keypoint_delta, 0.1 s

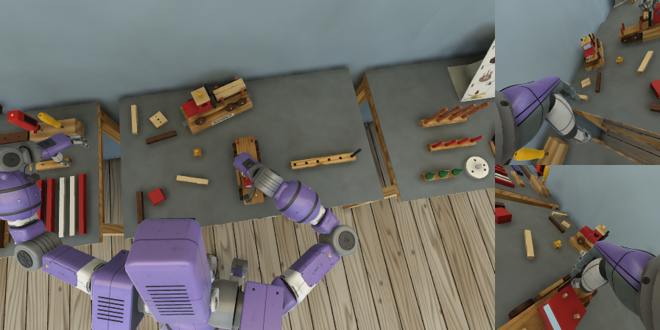R -23 1025 244, -4 100 7, -62 -8 78, 1, tips 15 40 124, 24 54 125, 6 58 125, -10 43 55. L -612 944 282, 0 100 0, -60 0 -80, 67, tips 15 -6 125, 24 -88 126, 6 -88 125, -10 -40 66. Base. Camera 1181, 0 97 25, 100 0 0

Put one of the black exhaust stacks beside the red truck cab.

R500503501497500502502501495t500499500i500499500m500499500r500499501 L500500500497500497503500504t500500500i500500500m500501500r500500500
